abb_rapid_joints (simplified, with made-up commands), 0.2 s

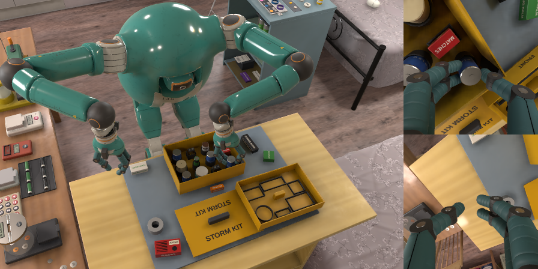R joints 142 98 -102 116 108 -87 -18, 454 -326 908, 1 0 -100, 46 89 0, 18, tips 0 -18 146, 12 17 147, -12 17 147. L joints 124 48 -93 113 -96 84 143, 470 79 773, 16 19 -97, 62 74 25, 23, tips 0 20 145, 12 -20 146, -12 -20 146. Torso joints 335. Base. Camera 1184 -361 1893, -59 26 -76, 37 93 3
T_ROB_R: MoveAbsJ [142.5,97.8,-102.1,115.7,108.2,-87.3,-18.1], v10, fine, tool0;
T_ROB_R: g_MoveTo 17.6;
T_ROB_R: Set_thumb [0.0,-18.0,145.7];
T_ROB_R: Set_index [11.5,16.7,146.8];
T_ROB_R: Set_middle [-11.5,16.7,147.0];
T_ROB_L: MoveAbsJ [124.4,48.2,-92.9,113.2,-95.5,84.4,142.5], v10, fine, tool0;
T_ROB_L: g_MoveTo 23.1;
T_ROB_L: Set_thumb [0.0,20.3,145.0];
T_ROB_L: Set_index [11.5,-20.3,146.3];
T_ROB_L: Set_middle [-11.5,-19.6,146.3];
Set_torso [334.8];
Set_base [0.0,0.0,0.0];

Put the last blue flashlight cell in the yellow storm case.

T_ROB_R: g_MoveTo 17.3;
T_ROB_R: Set_thumb [0.0,-17.8,145.6];
T_ROB_R: Set_index [11.5,16.9,146.5];
T_ROB_R: Set_middle [-11.5,17.1,146.7];
T_ROB_L: MoveAbsJ [123.3,47.7,-93.4,112.9,-96.8,83.8,142.9], v60, fine, tool0;
T_ROB_L: g_MoveTo 8.2;
T_ROB_L: Set_thumb [0.0,7.1,140.2];
T_ROB_L: Set_index [11.5,-7.6,142.2];
T_ROB_L: Set_middle [-11.5,-6.8,142.2];
